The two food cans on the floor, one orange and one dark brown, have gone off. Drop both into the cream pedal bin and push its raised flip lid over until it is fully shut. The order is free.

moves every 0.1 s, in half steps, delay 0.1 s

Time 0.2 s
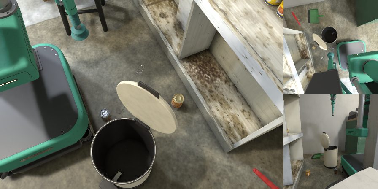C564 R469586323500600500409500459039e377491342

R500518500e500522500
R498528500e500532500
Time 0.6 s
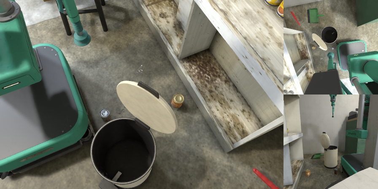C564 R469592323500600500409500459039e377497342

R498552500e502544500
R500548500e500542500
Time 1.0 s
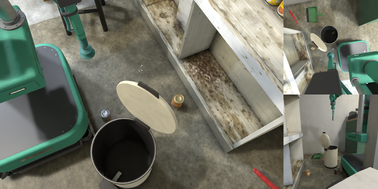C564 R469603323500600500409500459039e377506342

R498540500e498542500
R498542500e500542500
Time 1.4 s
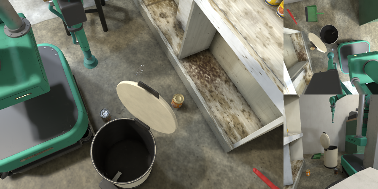C564 R469612323500600500409500459039e377515342

R498538500e500540500
R498538500e498540500
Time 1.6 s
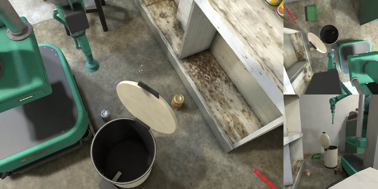C564 R469616323500600500409500459039e377520342

R498538500e500540500
R500536498e500540500
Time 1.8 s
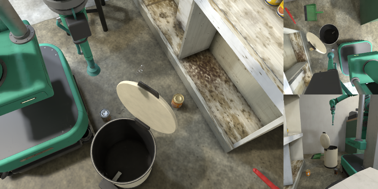C564 R469621323500600500409500459039e377524342

R500538498e500540500
R498538500e500540500
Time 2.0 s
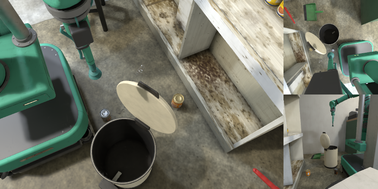C564 R469625323500600500409500459039e377529342

R498538500e498540500
R498538500e500540500
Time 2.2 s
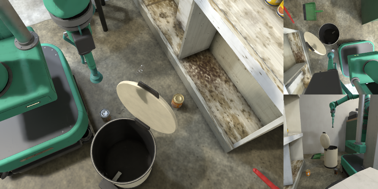C564 R469629323500600500409500459039e377533342

R500538500e500540500
R500538500e500540500
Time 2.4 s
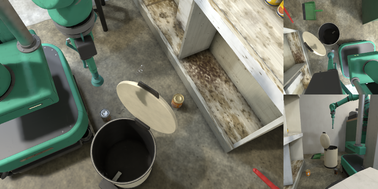C564 R469634323500600500409500459039e377537342

R498538500e500540500
R498536500e498540500
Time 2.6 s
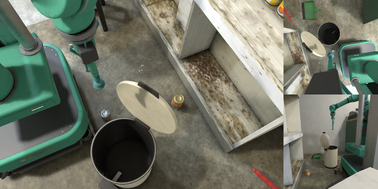C564 R469638323500600500409500459039e377542342

R500530500e498540500
R500520500e498532500
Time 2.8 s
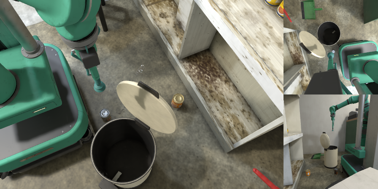C564 R469642323500600500409500459039e377546342

R498510500e498518500
hold
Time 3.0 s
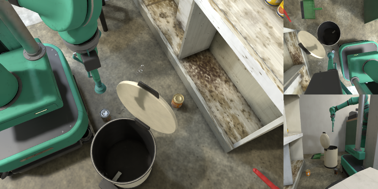C564 R469643323500600500409500459039e376548342

hold
hold
hold
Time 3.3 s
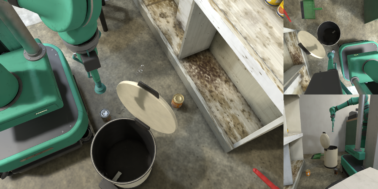C564 R469643323500600500409500459039e376548342

hold
R504504519
R512510543500496498500
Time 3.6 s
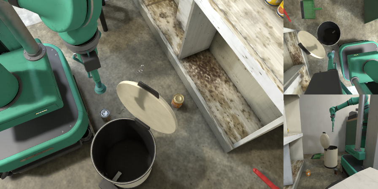C564 R469643323500600500409500459039e377548342

R521522567500494498500
R528532583500492498500
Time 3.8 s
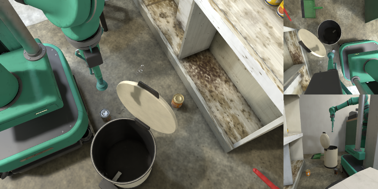C564 R471645329501600500409500458039e378549343

R538544587500490498500
R544552584501488496500
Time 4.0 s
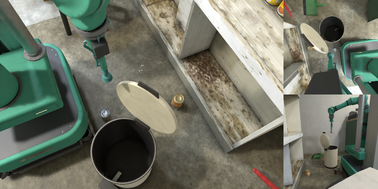C564 R474649339501600499411500455039e382550344

R552560574501488494500
R556566564501488494500
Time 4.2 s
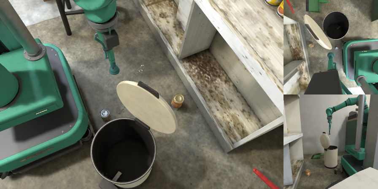C564 R478654346501600499412500452039e385550345

R561572553503486495500
R565578544503484495500
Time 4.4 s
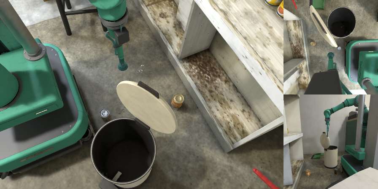C564 R486663355503600499416502446039e396554348

R567582532502484492500
R568582526502484492500
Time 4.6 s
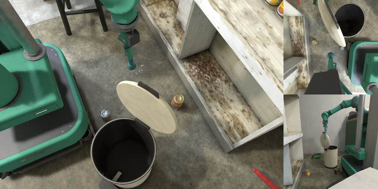C564 R493672359504600499419503441039e404558350

R569582522502484492500
R569582520502484492500
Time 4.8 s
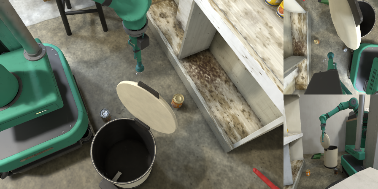C564 R501681362506600500423504437039e413563351

R570584518502484492500
R570584518502486492500
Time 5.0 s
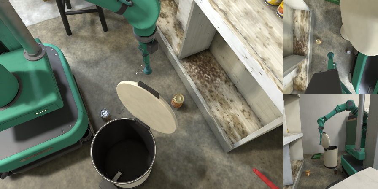C564 R508690364507600500427506432039e421569353

R570584518501486494500
R570582516499486494500
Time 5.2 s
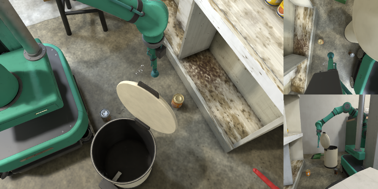C564 R516700367509600501430507429039e429576354

R572582517500486492500
R572582519502488492500
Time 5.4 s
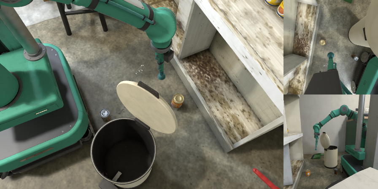C564 R523709369510600501434507425039e436584356

R570584518501490494500
R568586518501490494500
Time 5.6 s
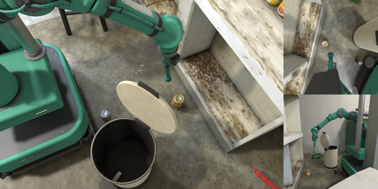C564 R531718371511599502438508422039e443593358

R562586517501492494500
R556588513
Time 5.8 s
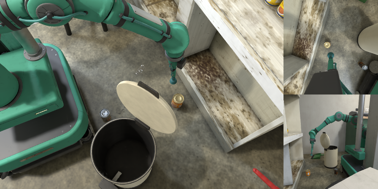C564 R538728374512599502441509420039e449603359

R547592511501498496500
R539596508
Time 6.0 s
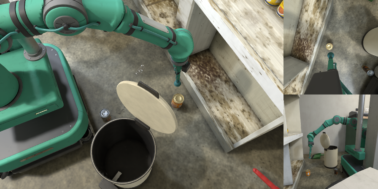C564 R542735375512599502441509419039e452609360

R531600506
R524606503
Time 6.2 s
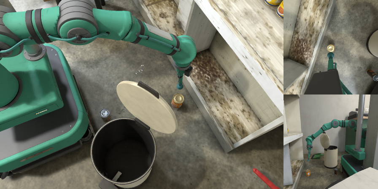C564 R546746376512599502442509419039e456620361

R514602501
R507590497
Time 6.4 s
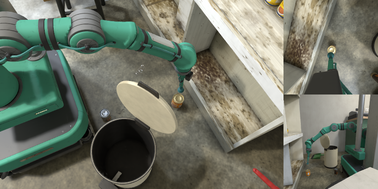C564 R549757377512599502442509419039e459631361

R505566497
R501546496
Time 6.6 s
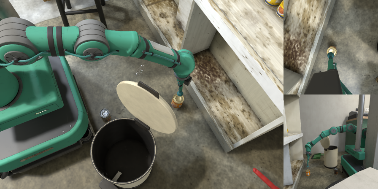C564 R550770377512599502442509419039e460643361

R500522498
hold
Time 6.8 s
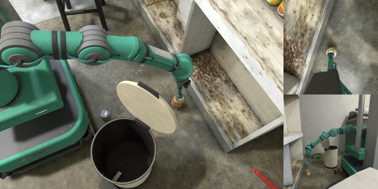C564 R550774377513599502442509419039e460646361

hold
hold
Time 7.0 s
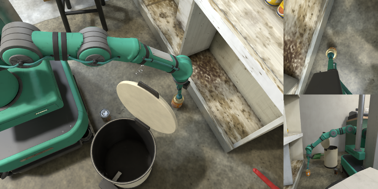C564 R550774377513599502442510419039e460646361

hold
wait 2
R500496500
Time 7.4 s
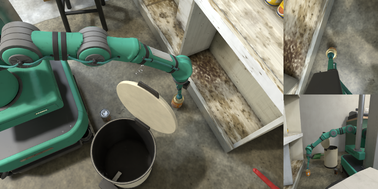C564 R550774377513599502442510419039e460645361

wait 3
R498510502500500500460
R498522502
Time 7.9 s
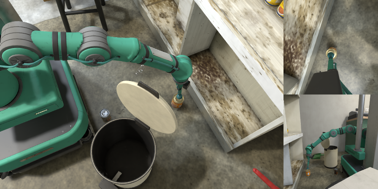C564 R550774377513599503442510419039e460646361

R498526502
R502518500500500498500
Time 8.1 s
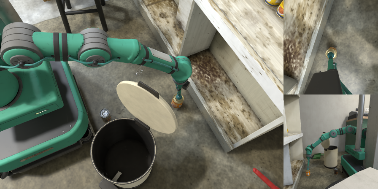C564 R550777377513599502442510419039e460648362

R500516500
R502512500
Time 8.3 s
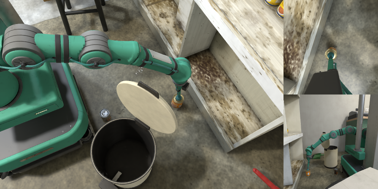C564 R550780377513599502442510419000e460651362

R500506500
hold
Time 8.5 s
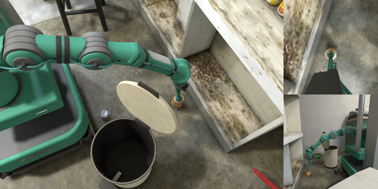C564 R550781377514599502442510419000e460652362

hold
hold
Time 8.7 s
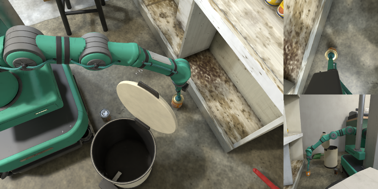C564 R550781377513599502442510419000e460652362

hold
R500502500
hold
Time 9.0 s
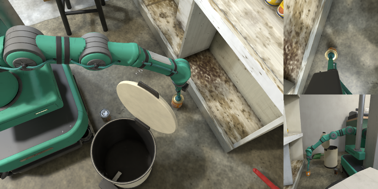C564 R550781377513599502442510419000e460653362

hold
R490486500
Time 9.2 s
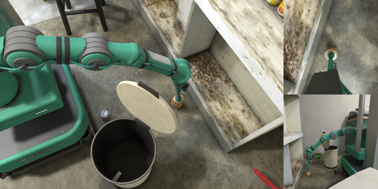C564 R550781377513599502442510419000e460653362

R480470498
R474446499
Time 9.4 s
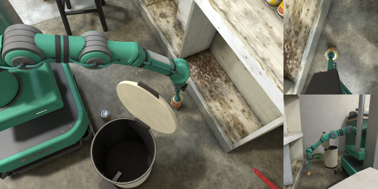C564 R548780377514599502442510419000e460651362

R465436499
R462434498
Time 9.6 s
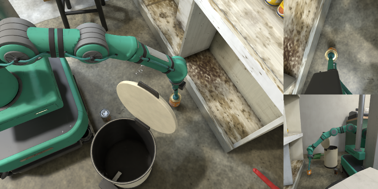C564 R545774377515599503442511419000e459642362

R458434496
R454432495
